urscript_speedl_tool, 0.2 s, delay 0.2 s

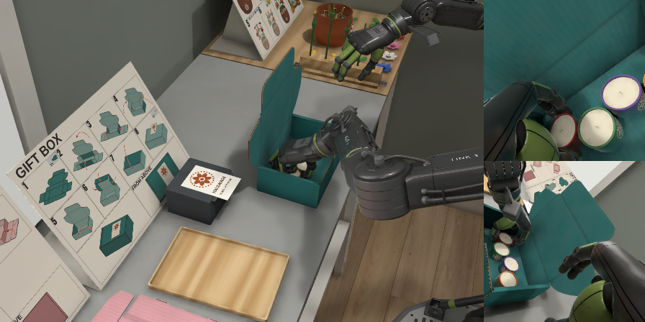R 280 757 1213, -36 93 -3, -83 -34 -45, 60, tips 15 10 124, 24 84 125, 6 84 125, -10 41 66, -22 39 59. L 133 924 1025, -6 100 2, 91 7 -40, 42, tips 15 -19 124, 24 -76 125, 6 -77 125, -10 -43 56, -22 -42 51. Base. Camera 948, 1 65 76, 100 -1 0

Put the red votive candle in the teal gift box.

speedl(in_tool([0.000, 0.000, 0.000, 0.00, 0.00, 0.00]), a=5) # right
rq_move(97) # right
set_thumb([0.000, 0.000, 0.000]) # right
set_index([0.000, 0.000, 0.000]) # right
set_middle([0.000, 0.000, 0.000]) # right
set_ring([0.000, 0.000, 0.000]) # right
set_little([0.000, 0.000, 0.000]) # right
speedl(in_tool([-0.002, 0.001, 0.001, 0.00, 0.00, 0.00]), a=5) # left
rq_move(130) # left
set_thumb([0.000, 0.000, 0.000]) # left
set_index([0.000, 0.000, 0.000]) # left
set_middle([0.000, 0.000, 0.000]) # left
set_ring([0.000, 0.000, 0.000]) # left
set_little([0.000, 0.000, 0.000]) # left
set_base([0.000, 0.000, 0.00])
